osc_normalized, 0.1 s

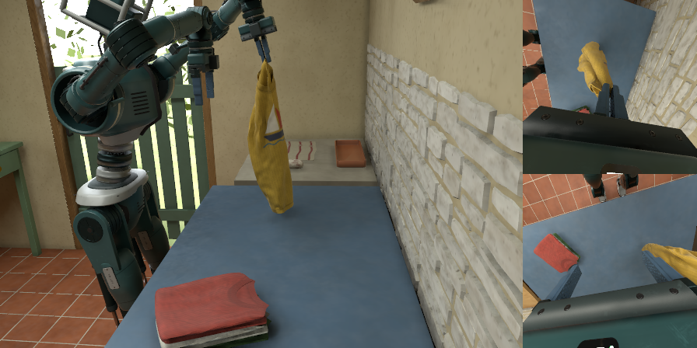R 339 -96 1260, 0 0 -100, 0 100 0, 110. L 482 147 1340, 25 -1 -97, 97 -4 25, 4. Base. Camera 688 -1304 1449, -15 93 -32, 99 15 -4

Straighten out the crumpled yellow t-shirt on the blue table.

[0.000, 0.000, 0.000, 0.000, 0.000, 0.000, -1.00, 0.000, 0.000, 0.000, 0.000, 0.000, 0.000, 0.89, 0.000, 0.000, 0.000]
